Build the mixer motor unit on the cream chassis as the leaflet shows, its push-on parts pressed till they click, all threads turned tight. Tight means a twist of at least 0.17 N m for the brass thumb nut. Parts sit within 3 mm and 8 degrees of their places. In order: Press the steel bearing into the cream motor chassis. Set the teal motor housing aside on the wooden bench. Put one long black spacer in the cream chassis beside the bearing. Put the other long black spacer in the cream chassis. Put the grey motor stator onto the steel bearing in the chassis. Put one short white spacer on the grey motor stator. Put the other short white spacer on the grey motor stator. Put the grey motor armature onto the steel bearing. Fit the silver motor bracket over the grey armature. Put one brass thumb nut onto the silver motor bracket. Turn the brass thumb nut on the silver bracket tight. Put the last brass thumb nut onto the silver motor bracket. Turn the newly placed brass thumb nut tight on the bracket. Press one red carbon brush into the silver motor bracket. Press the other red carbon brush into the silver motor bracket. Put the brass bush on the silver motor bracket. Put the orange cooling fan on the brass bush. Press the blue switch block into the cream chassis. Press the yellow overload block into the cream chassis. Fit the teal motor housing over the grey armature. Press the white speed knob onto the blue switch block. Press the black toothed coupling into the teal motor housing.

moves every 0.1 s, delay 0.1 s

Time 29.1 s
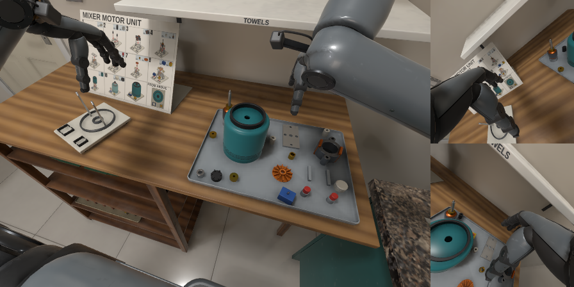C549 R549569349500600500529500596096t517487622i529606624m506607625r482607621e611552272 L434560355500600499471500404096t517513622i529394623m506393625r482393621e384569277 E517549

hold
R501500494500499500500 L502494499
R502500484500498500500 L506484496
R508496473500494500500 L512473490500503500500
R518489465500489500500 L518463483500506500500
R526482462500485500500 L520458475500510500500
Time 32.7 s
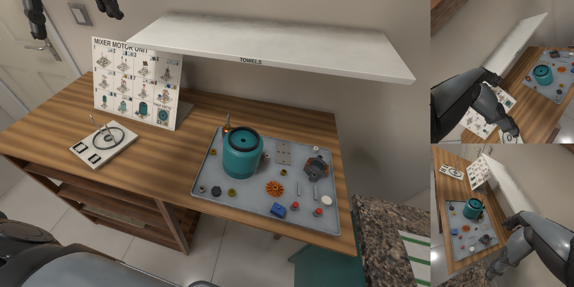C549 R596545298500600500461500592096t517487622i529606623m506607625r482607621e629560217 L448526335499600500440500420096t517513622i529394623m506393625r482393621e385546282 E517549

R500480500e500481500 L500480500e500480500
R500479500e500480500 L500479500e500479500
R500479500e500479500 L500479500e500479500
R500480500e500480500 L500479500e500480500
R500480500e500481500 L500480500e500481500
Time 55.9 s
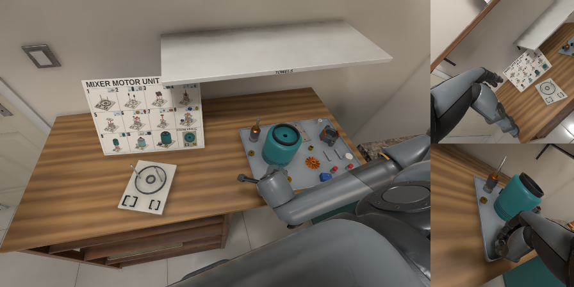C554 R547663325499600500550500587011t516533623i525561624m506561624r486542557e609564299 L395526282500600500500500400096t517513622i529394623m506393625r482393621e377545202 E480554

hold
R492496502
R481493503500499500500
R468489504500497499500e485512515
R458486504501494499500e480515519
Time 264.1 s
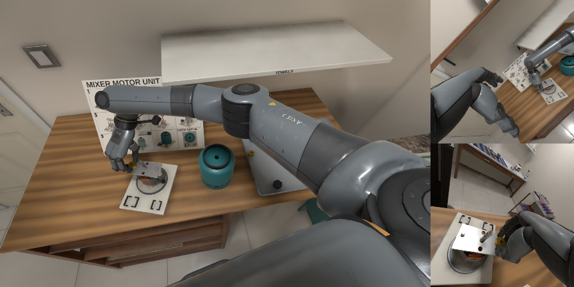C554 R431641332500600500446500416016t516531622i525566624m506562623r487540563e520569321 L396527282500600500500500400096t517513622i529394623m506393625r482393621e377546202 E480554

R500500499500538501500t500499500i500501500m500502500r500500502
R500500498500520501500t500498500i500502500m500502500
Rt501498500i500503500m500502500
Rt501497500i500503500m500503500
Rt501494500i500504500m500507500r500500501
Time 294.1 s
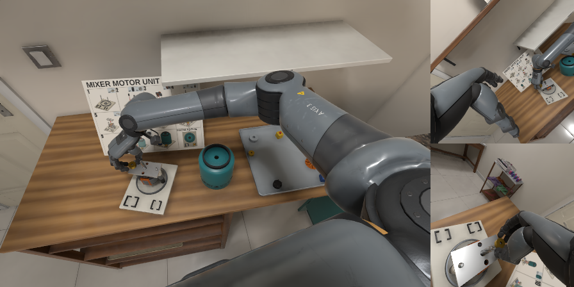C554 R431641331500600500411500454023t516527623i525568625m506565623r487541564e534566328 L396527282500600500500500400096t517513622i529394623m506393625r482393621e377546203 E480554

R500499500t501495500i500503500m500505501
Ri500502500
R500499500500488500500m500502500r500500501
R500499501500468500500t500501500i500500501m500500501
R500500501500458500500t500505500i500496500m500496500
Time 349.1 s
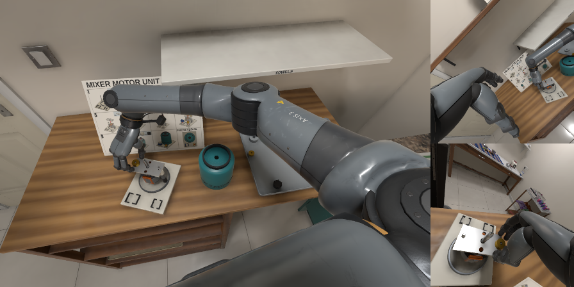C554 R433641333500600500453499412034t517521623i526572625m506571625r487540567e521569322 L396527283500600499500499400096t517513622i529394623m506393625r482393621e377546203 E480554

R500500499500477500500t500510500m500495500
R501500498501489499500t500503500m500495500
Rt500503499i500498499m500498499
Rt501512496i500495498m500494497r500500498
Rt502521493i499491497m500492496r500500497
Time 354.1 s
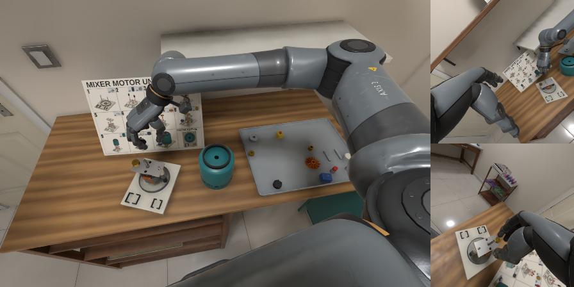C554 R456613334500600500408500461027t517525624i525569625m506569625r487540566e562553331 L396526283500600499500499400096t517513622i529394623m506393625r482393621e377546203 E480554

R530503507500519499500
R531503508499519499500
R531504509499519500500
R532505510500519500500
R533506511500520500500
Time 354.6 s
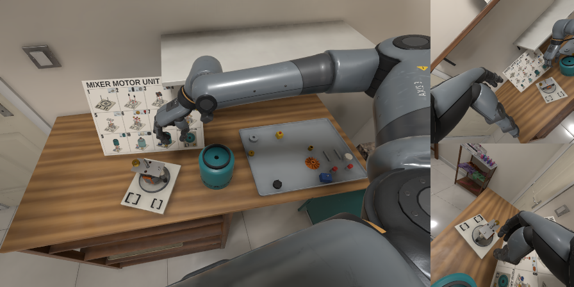C554 R472615339500600499400500496027t517525624i525569625m506569625r487540566e580548325 L396527283500600499500499400096t517513622i529394623m506393625r482393621e377546203 E480554

R535507512500520500500
R536508513500519500500
R536509513500519499500
R535510513500519499500
R534510513500519500500
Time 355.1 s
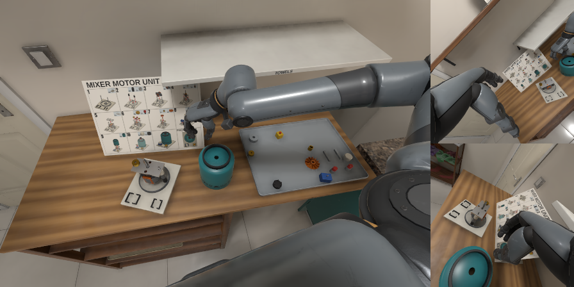C554 R491619346500600499405500532027t517525624i525569625m506569625r487540566e596547315 L396527283500600500500500400096t517513622i529394623m506393625r482393621e376546203 E480554

R533511512500519500500
R531511511500520500500e515498484
R530511511500520500500e512497486
R529511510500519499500
R528512508500519499500
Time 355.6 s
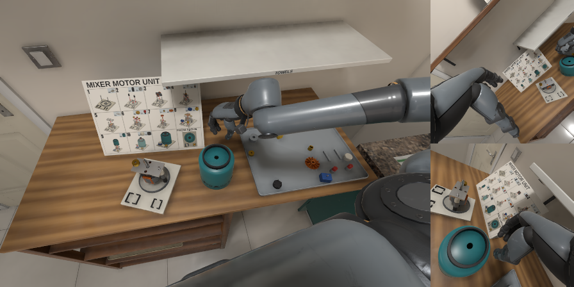C554 R508624352499600499423500564027t517525624i525569625m506569625r487540566e606546306 L396527283500600500500500400096t517513622i529394623m506393625r482393621e376546203 E480554

R527512508500519500500
R527513508500520500500
R527513507501520500500
R526514507501519499500
R526516506500519500500
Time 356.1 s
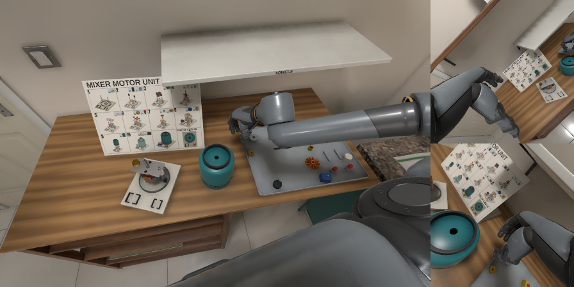C554 R522631357499600500451500587027t517525624i525569625m506569625r487540566e610547300 L396527283500600499500499400096t517513622i529394623m506393625r482393621e377546203 E480554

R526519506500519500500
R527526505500520500500
R526533504500519500500
R524540501500515499500
R519543499500511499500e496523503
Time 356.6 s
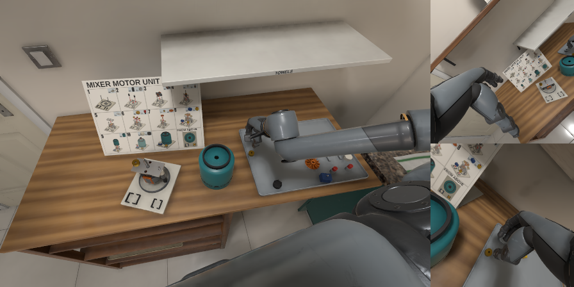C554 R536645360499600500484500599027t517525624i525569625m506569625r487540566e612553298 L396527283500600500500500400096t517513622i529394623m506393625r482393621e377546203 E480554

R512536498500506500500
R505523499500502500500
R502511498500501500500
R500504499
hold
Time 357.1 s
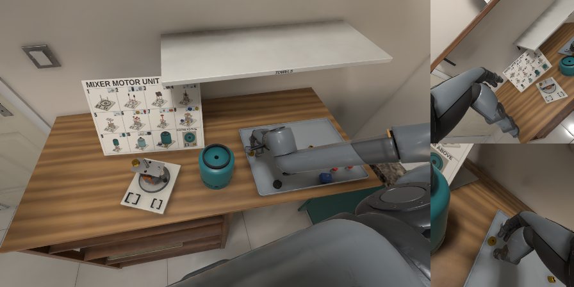C554 R541658359500600499492500600027t517525624i525569625m506569625r487540566e611561298 L396526283500600499500499400096t517513622i529394623m506393625r482393621e377546203 E480554

hold
hold
R496505504
R492511508
R492514508
R495514506501500499500
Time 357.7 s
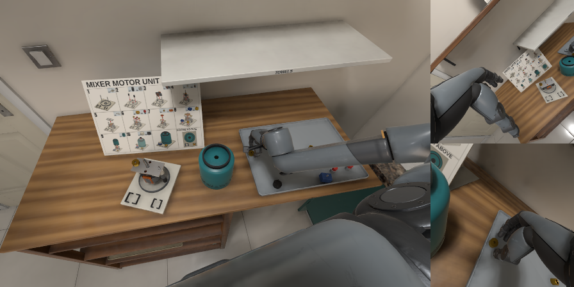C554 R539661361499600500492500600027t517525624i525569625m506569625r487540566e609564300 L396526283500600500500500400096t517513622i529394623m506393625r482393621e376546203 E480554

R497514502
R499513500
R500507499
R501502500
hold
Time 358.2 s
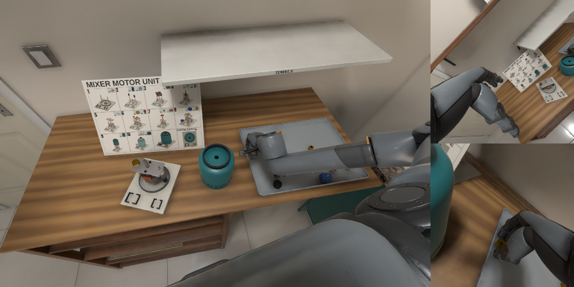C554 R538667362500600500492500600027t517525624i525569625m506569625r487540566e606570301 L396526283500600500500500400096t517513622i529394623m506393625r482393621e377546203 E480554

Rt500503500i500496500m500497500
Rt500505500i499494500m500495500
Rt500505500
Rt500505500i499493500m500495500
Rt501500500i500498500m500495500
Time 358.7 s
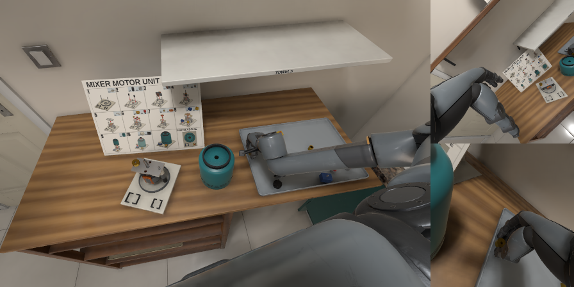C554 R538667362500600500492500600020t517528624i525565625m506564625r487540566e607570301 L396526283500600500500500400096t517513622i529394623m506393625r482393621e377546203 E480554

Rt500502500i500497499m500499500
Rt501509498i500495498m500498499r500500499
Rt501517495i499492497m500496497r500500497
Rt502521493i499490497m500493496
Rm500492497r500500497
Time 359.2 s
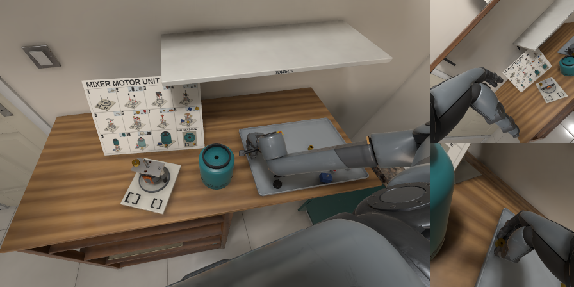C554 R538667362500600500492500600017t517530624i525563625m506563624r487540565e607570301 L396526283500600500500500400096t517513622i529394623m506393625r482393621e377546203 E480554

Ri499489497r500500497
hold
Rm500491496r500500497
R500499500
R500491500r500500497
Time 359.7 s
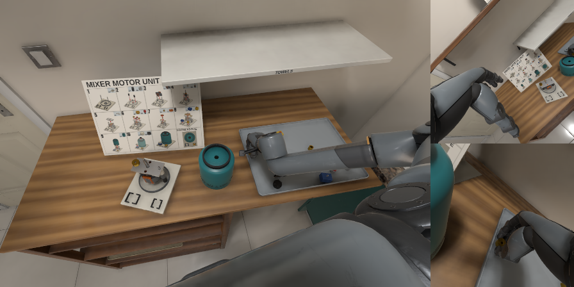C554 R538667362500600500492500600016t517530623i525563625m506563624r487540560e607570301 L396526283500600500500500400096t517513622i529394623m506393625r482393621e377546203 E480554

R499480501
R499467502
R497457503m500492497r500501499
R493451503e505469501
R489449502e503471501
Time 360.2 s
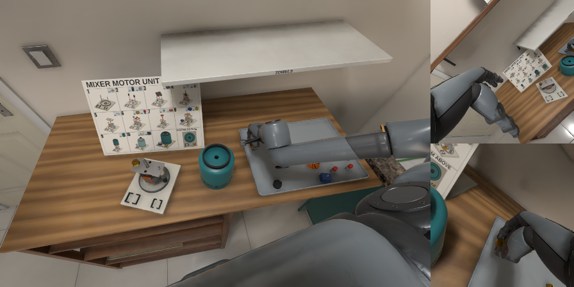C554 R537652363500600501492499600016t517530623i525563625m506563624r487541558e609562300 L396526283500600499500499400096t517513622i529394623m506393625r482393621e376546203 E480554

R482451499500499500500r500501499e500476503
R475455496499498500500
R465465491499497500500
R457474487500497500500
R453480484500497500500
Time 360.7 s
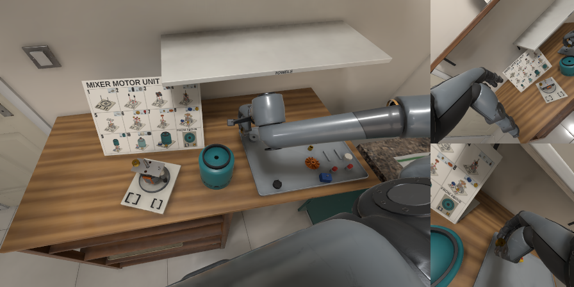C554 R523629360500600500489500599016t517530623i525563625m506563624r487542557e608552303 L396527283500600500500500400096t517513622i529394623m506393625r482393621e376546203 E480554

R452482482500498500500
R452483481500498500500e472516525
R453484480500498500500e468516525
R453486479500497500500e465515524
R452488479500495500500e464515522
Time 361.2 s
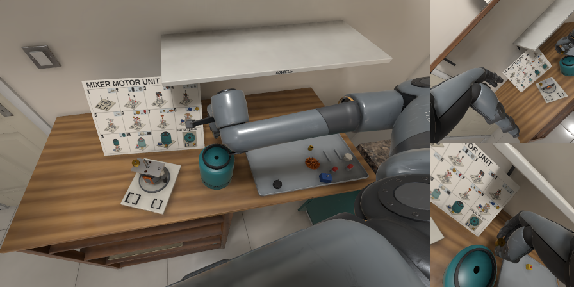C554 R498620350500600500485500599016t517530623i525563625m506563624r487542557e595560315 L396526283500600499500499400096t517513622i529394623m506393625r482393621e377546203 E480554

R452490479500491500500e462511520
R452493479500488500500e462510517
R452498478500486500500e462509514
R452503478500486501500e462509511
R455513480500487501500e464512507
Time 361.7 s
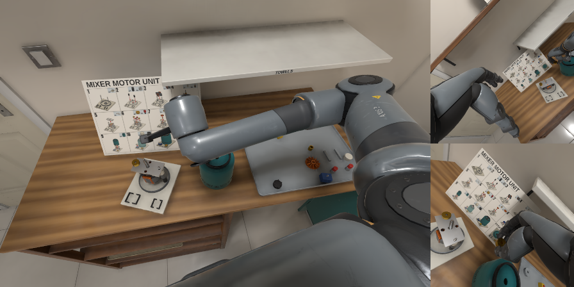C554 R472616338500600500466500594016t517530623i525563625m506563624r487542557e574567325 L396526283500600499500499400096t517513622i529394623m506393625r482393621e377546203 E480554

R460525482500488500500e467516503
R469534486500491501500e473518499
R478537490500495501500e480518496
R487531494
R493521497
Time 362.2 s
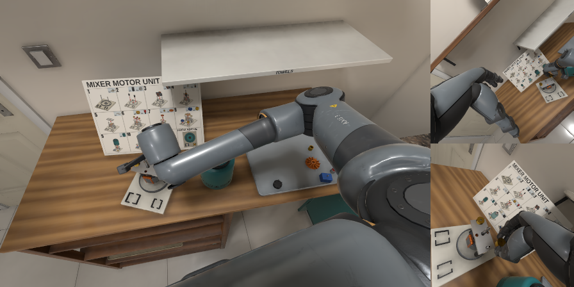C554 R455631330500600500451500587016t517530623i525563625m506563624r487542557e558575326 L396527283500600499500499400096t517513622i529394623m506393625r482393621e377546203 E480554

R498511499
R500504500
hold
Rt501517495i499488496r500501500
hold
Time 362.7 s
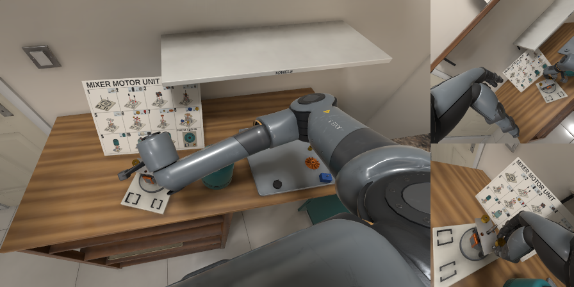C554 R453636330500600500451499587016t517530623i525563625m506563624r487542557e556578325 L396527283500600500500500400096t517513622i529394623m506393625r482393621e377546203 E480554

hold
hold
R500501499
R500503498500499500500
R500505498
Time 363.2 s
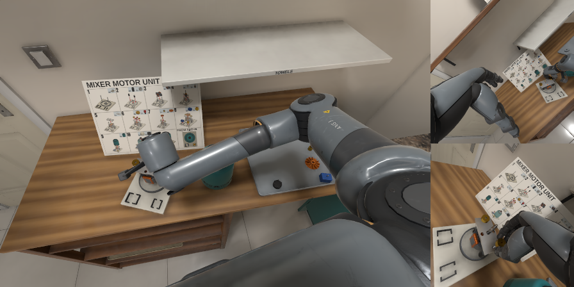C554 R453636330500600500451499587016t516530623i525563625m506563624r486543557e556578325 L396527283500600500500500400096t517513622i529394623m506393625r482393621e377546203 E480554

R500505499
R500505499500500499500
R500506499t503518495
R500506500
R500505500
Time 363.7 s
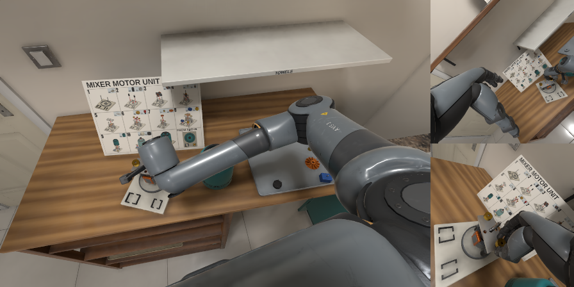C554 R453639329501600500451500587016t516530623i525563625m506563624r486543557e555579324 L396527283500600500500500400096t517513622i529394623m506393625r482393621e377546203 E480554

R500505500
R500505499
hold
hold
R500503500500503500500
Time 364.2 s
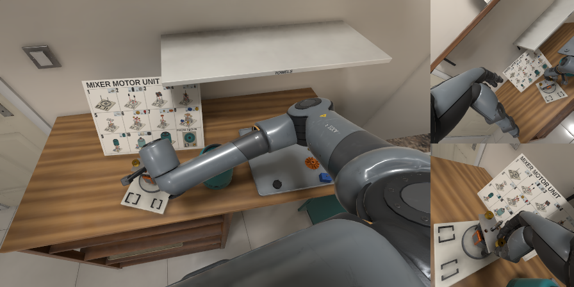C554 R453641329500600501451500587016t516530624i525562625m506562624r486543557e555581324 L396527283500600500500500400096t517513622i529394623m506393625r482393621e376546203 E480554

R500503500500517500500e487508497
R500502500500532500500
R500502500500540500500
R499502500500542499500e464521485
R499502500500543499500t503518495i499490497
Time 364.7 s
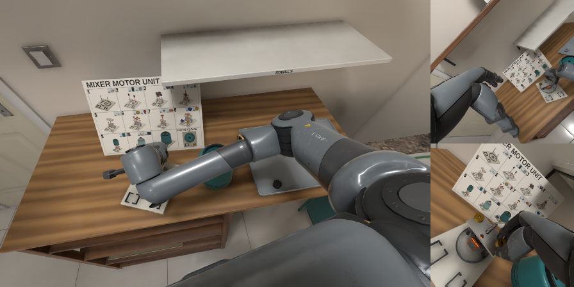C554 R453640329500600500495500600016t516530624i525562625m506562624r486543557e546586321 L396526283500600500500500400096t517513622i529394623m506393625r482393621e376546203 E480554

R500502500500542500500
R500502500499541500500e465494494
R499502500499542499500t503513496i499493498m500494498e463463512
R500502501500542499500t500504499i500497499m500498499e463454514
R500501501500539499500t500499500i500501500m500501500e470464507
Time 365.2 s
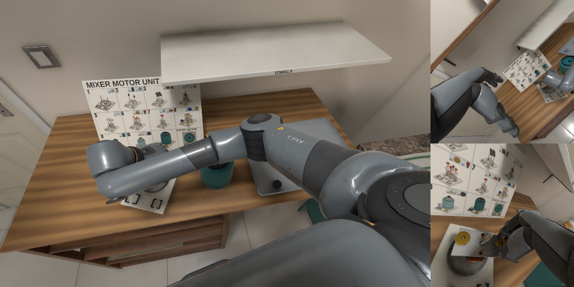C554 R453641330500600499566500575016t516530624i525562625m506562624r486543557e527586317 L396526283499600500500500400096t517513622i529394623m506393625r482393621e376546203 E480554

R500501500500525500500t500499500
R500501500500510500500t500498500i500502500m500502500e493494500
Rt500498500i500502500m500502500
R500500500500496500500t500495500i501506500m500505500r500499501
R500499500500477501500t501493500i501509500m500509500r500499505e509480512
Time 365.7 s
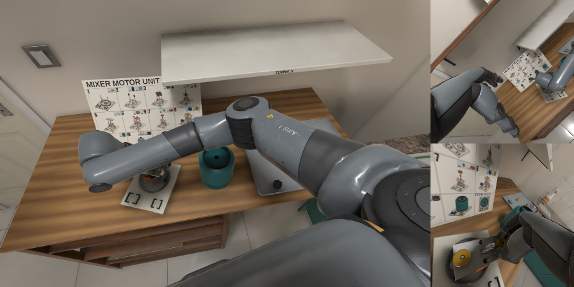C554 R453641329500600499585500553022t515526624i525565625m506566624r486543557e520576319 L396526283500600499500499400096t517513622i529394623m506393625r482393621e377546203 E480554

R501499500500456501500i501507500m500506500r500497507
R502500500500446500500t501497500r500498507e529470521
R502500500500444500500t501507500i500495500m500497500r500499506
R502499500500444501500m500495500e535471516
R501500500500444501500i499494500m500495500
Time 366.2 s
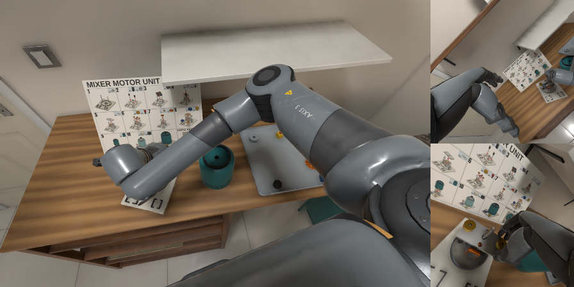C554 R453641330500600500516500599031t517524624i526570625m506571625r487540566e530564327 L396526283500600500500500400096t517513622i529394623m506393625r482393621e377546203 E480554

R500500500500444500500t500502500i499494500m500495500e539472510
R500500500500447500500t500499500m500495500
R501499500499467501500t500504499i500498499m500499500
R501499501499492501500t501510497i500496498m500498498r500500498
R500500501499522500500t501516495i499493497m500496497r500500497e487506499
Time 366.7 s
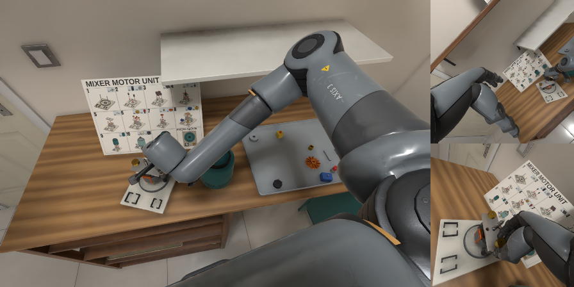C554 R453640329500600500439500580021t517528624i525565625m506565624r487540567e547551332 L396526283500600500500500400096t517513622i529394623m506393625r482393621e377545203 E480554

R498500501500545500500t501510497i500495498m500498498
R498499501501555500500t501507498m500500501r500500497e462525492
R498499502501557500500t502509498i500495499m500500501r500500497
R499499502501557500500t503511498i499494499m500499500e463526486
R500499502500558500500t503509498i500495499m500498499
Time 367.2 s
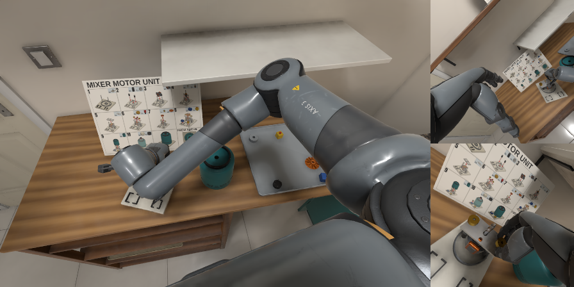C554 R453641329499600499519501598018t515529623i525564624m506564623r487540562e534562329 L396527283500600500500500400096t517513622i529394623m506393625r482393621e377546203 E480554

R500499502500558499500t501503499i500499499m500499499r500500501e467525481
R500500502500554499500t500499500i500501500m500501500e468513483
R500500501501534499500t500499500i500502500m500502500e480499491
R500499501501509500500t501498500i500503500m500503500
R500499501500480500500t501498500i500503500m500503500
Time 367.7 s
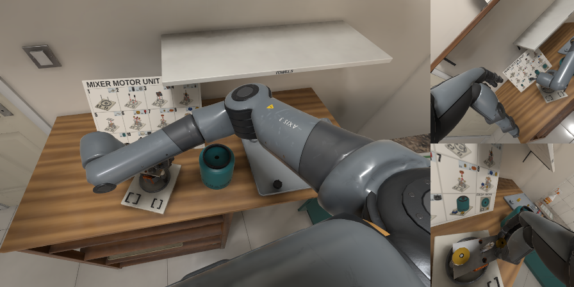C554 R454641329500600500584500554021t515527623i525565624m506565623r487540563e520570321 L396527283500600499500499400096t517513622i529394623m506393625r482393621e377546203 E480554

R501499501500457500500t501495500i500505500m500506501r500500501
R502500500500446500500t501495500i500505500m500506501r500500502e527476517
R501500499500444500500t501503500i500498500m500499501r500500504
R500500499500443500500
R500500499500443500500i500497501
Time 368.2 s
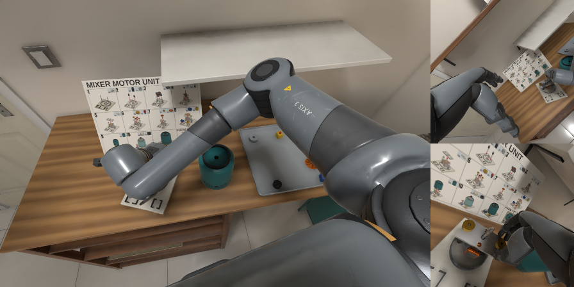C554 R453641330500600500516500599028t516525623i526569624m506569624r487540565e529561328 L396526283500600500500500400096t517513622i529394623m506393625r482393621e376546203 E480554

R500500500499444501500t500499500i500497500m500496500
R501500500499448501500t500501500i500501500m500501500e537479506
R501499501500467501500t500505499i500499499m500499499r500500499
R501499501500488501500t501512498i500496499m500496499r500500497
Rt502517496i499492499m500493498
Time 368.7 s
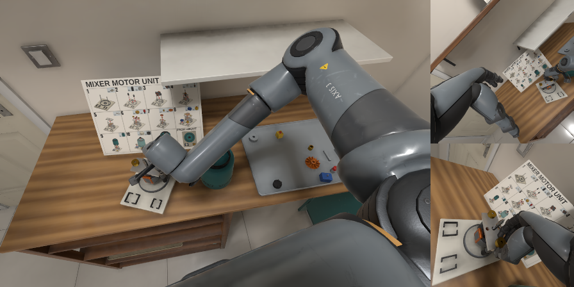C554 R453641329500600500439500579021t517528623i525566624m506566624r487540566e546550332 L396526283500600500500500400096t517513622i529394623m506393625r482393621e376545203 E480554

Ri499493498r500500497
Rt501511497i500494499
Rt501503499i500498499m500500499r500500501
Rt501499500i500501500m500502500
Rt501498500i500502500m500503500
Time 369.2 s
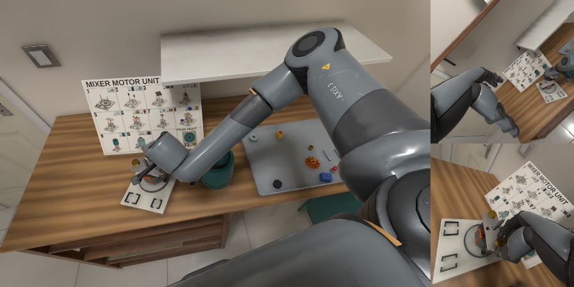C554 R454641329499600500439500579018t516530623i525566624m506563623r487540564e547550332 L396526283500600500500500400096t517513622i529394623m506393625r482393621e376545203 E480554

Rt500498500i500503500m500503501
R499500500t500498500i500503500m500504501
Rt500495500i500505500m500506501
Rt500494500m500506500r500500501
Rm500505500r500500502
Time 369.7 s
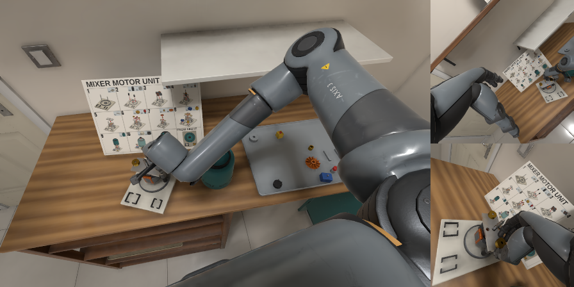C554 R453641329499600500439499579028t516525623i526570624m506569624r487540565e547550332 L396526283500600500500500400096t517513622i529394623m506393625r482393621e377545203 E480554

hold
Ri500501500m500501501
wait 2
Re503505500
Re510521498
R500500500e515532496
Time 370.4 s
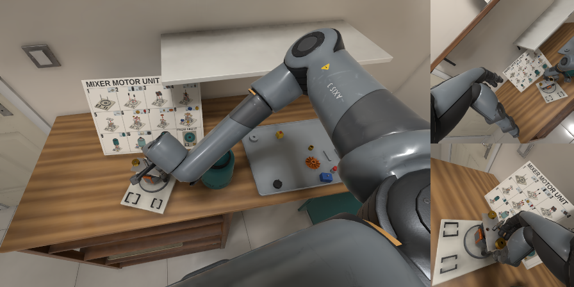C554 R454640329499600500439500579035t516521623i526573624m506572625r487540566e548550332 L396526283500600500500500400096t517513622i529394623m506393625r482393621e377545203 E480554

Re516535494
R501501499m500501500e515536492
Re514535490
Re512535488
Re510535486
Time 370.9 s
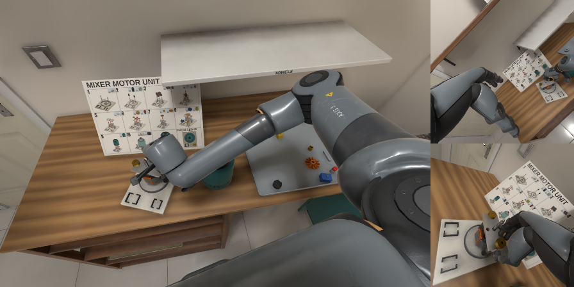C554 R453641329499600500439500579035t516521623i526573624m506573625r487540566e556569328 L396527283500600499500500400096t517513622i529394623m506393625r482393621e376546203 E480554

Re507526489
R500500500500500500500
hold
hold
hold
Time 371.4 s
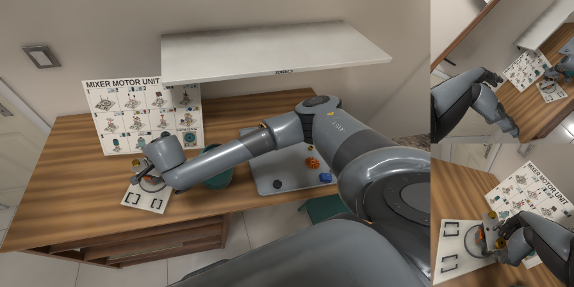C554 R453641329499600500439500579036t516521623i526573624m506573625r487540566e559579324 L396526283500600500500500400096t517513622i529394623m506393625r482393621e377546203 E480554

Rt501503500i500497500m500496500
Rt501505500i499491500m500495500
Ri499494500m500495500
Rt500504500i500496500m500495500
Rt500503500i500497500m500495500
Rt500503500
